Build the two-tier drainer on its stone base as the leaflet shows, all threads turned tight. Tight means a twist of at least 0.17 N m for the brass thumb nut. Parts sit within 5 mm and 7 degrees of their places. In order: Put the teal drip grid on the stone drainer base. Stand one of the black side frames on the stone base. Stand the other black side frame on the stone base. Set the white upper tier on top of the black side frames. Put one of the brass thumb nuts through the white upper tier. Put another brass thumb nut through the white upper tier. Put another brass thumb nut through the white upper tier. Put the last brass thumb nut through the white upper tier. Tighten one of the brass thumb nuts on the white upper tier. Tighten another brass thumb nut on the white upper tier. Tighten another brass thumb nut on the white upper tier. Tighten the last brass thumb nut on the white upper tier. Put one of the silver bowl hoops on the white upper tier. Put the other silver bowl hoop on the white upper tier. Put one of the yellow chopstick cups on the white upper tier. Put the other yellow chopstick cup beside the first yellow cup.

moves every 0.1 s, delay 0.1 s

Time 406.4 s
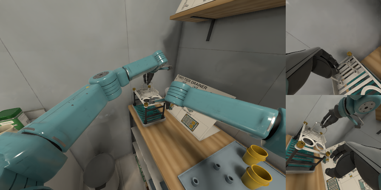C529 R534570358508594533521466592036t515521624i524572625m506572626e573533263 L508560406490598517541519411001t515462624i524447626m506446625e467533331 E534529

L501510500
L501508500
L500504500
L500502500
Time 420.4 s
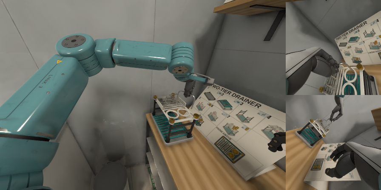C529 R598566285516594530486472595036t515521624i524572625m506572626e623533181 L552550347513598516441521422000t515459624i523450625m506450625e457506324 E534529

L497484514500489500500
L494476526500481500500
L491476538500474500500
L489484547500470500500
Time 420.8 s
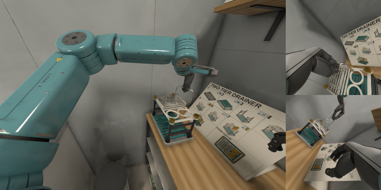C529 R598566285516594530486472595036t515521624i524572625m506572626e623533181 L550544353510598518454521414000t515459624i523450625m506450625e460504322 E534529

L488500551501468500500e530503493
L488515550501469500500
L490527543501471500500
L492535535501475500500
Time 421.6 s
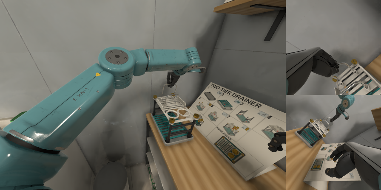C529 R598566285516594530486472595036t515521624i524572625m506572626e623533181 L542555384496598520520520404000t515459624i523450625m506450625e482515320 E534529

L500502500
hold
hold
hold
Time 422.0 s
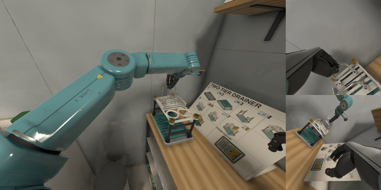C529 R598566285516594530486472595036t515521624i524572625m506572626e623533181 L542558385496598521523521405000t515459624i523450625m506450625e483516320 E534529

hold
hold
hold
hold
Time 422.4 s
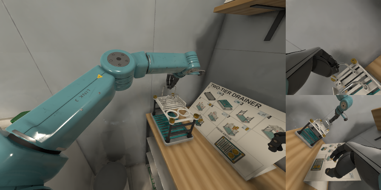C529 R598566285516594530486472595036t515521624i524572625m506572626e623533181 L542558385496598521523521405000t515459624i523450625m506450625e482516320 E534529

L500500500500498500500
L499501500499496500500
L499502500498493499500
L498503501497489497500
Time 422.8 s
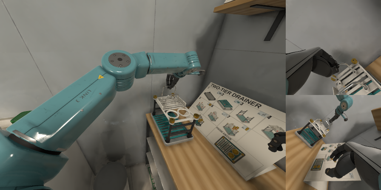C529 R598566285516594530486472595036t515521624i524572625m506572626e623533181 L542558385495598520525521405000t515459624i523450625m506450625e484516320 E534529

L498503502497486497500
L498503501497487497500
L499502500498491498500
L499501500499495499500
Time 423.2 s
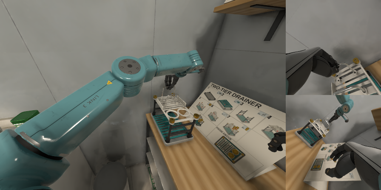C529 R598566285516594530486472595036t515521624i524572625m506572626e623533181 L541559385496599515542515411000t515459624i523450625m506450625e490520317 E534529

hold
L500500500500499500500
hold
hold
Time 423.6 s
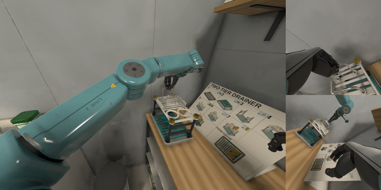C529 R598566285516594530486472595036t515521624i524572625m506572626e623533181 L541559385497599514547514413000t515459624i523450625m506450625e493522316 E534529

hold
L500500501499502500500
L500501501498503499500
L500503502497504499500
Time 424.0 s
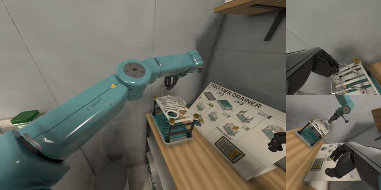C529 R598566285516594530486472595036t515521624i524572625m506572626e623533181 L541559385497599513547514413000t515459624i523450625m506450625e493522316 E534529

L500506502497504499500
L500509501498502499500
L500510500
L500510500
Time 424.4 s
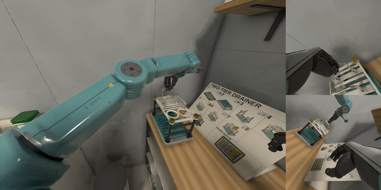C529 R598566285516594530486472595036t515521624i524572625m506572626e623533181 L541562385499600510542509410000t515459624i523450625m506450625e491522317 E534529

L500509500
L500507500
L500504500
L500502500
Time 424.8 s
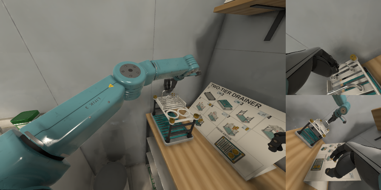C529 R598566285516594530486472595036t515521624i524572625m506572626e623533181 L541566385499600509542509410000t515459624i523450625m506450625e490524319 E534529

hold
hold
Lt500496499
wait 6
Lt500499499i500499500m500498500
Lt500513501i502486502m501484502
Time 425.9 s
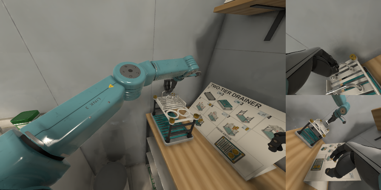C529 R598566285516594530486472595036t515521624i524572625m506572626e623533181 L541566385499600509542509410000t515459624i523450625m506450625e490524319 E534529

Lt500528501i503471501m501472501
Lt500532500i500469500m500470500
Li499480499m499477499
Lt500511499i498489499
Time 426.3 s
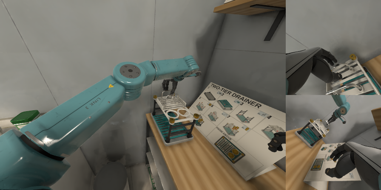C529 R598566285516594530486472595036t515521624i524572625m506572626e623533181 L541566385499600509542509410048t515485625i525422626m507422626e490524319 E534529

Li499495499
hold
hold
hold
